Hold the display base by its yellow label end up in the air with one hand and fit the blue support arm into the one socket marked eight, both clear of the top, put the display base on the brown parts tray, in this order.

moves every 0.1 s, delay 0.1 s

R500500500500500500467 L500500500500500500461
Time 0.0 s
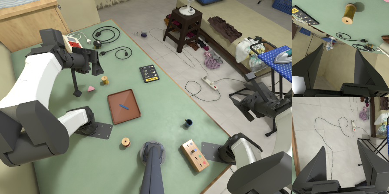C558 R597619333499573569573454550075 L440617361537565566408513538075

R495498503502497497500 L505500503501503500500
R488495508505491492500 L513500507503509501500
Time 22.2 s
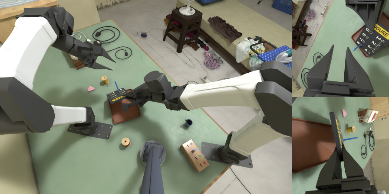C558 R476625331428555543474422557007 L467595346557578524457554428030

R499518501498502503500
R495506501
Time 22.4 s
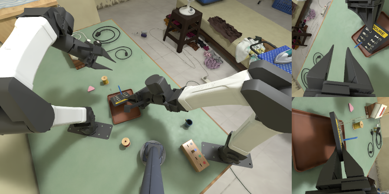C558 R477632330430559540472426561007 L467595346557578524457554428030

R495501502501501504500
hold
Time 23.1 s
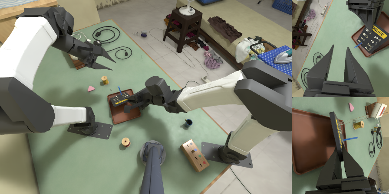C558 R476632331429558541474425560016 L467595346557578524457554428030

R508534478480491486500
R507526478482493490500
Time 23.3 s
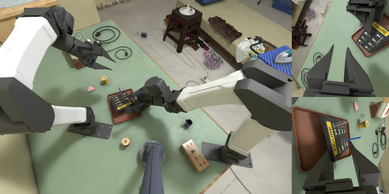C558 R478636329431563536469429563042 L467595346557578524457554428030

R508516478486496494500
R508508480492499496500
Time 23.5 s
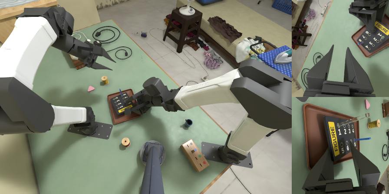C558 R478640326434570528462437568042 L467595346557578524457554428030

R509501483496501498500
R516494478496502496500
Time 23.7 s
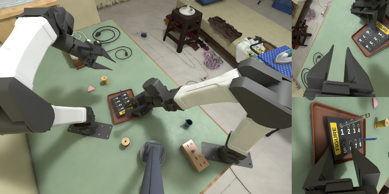C558 R479642324436572524460441570042 L467595346557578524457554428030

R521482472496502494500
R520462472
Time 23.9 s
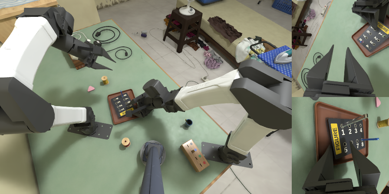C558 R481642321436573523459442571042 L467595346557578524457554428030

R515443475498502497500
R511437481500501500500
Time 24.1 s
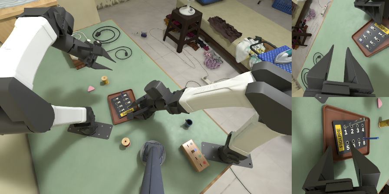C558 R483638317437575522458444571042 L467595346557578524457554428030

R506439487502501502500
R503456493502501502500
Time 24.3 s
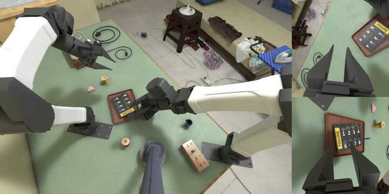C558 R485629314437574523459443571042 L467595346557578524457554428030

R504477495
hold
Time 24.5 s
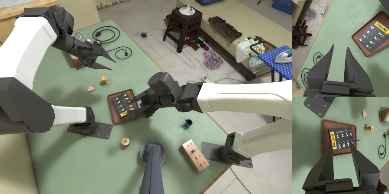C558 R484619313434571524461439569042 L467595346557578524457554428030

hold
hold
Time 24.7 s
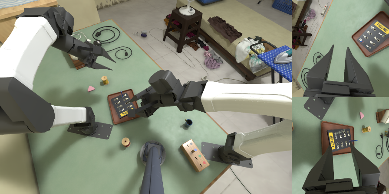C558 R485618312434571524460440569042 L467595346557578524457554428030

hold
hold
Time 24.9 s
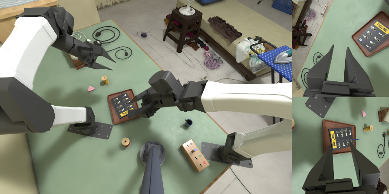C558 R485618312435572524460441570042 L467595346557578524457554428030

hold
hold
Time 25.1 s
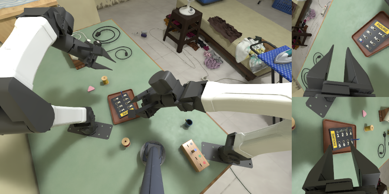C558 R486619312435573524460441570042 L467595346557578524457554428030

hold
hold
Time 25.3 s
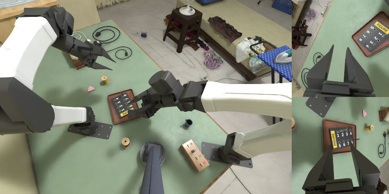C558 R486619312436573524460441570042 L467595346557578524457554428030

hold
hold
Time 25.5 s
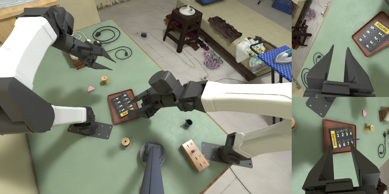C558 R486619312436573524460441570042 L467595346557578524457554428030

hold
hold
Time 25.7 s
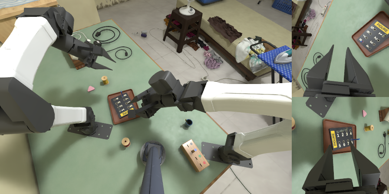C558 R486619312436573524460441570042 L467595346557578524457554428030

hold
hold
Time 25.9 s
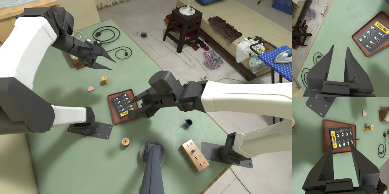C558 R486619312436573524460441570042 L467595346557578524457554428030

done
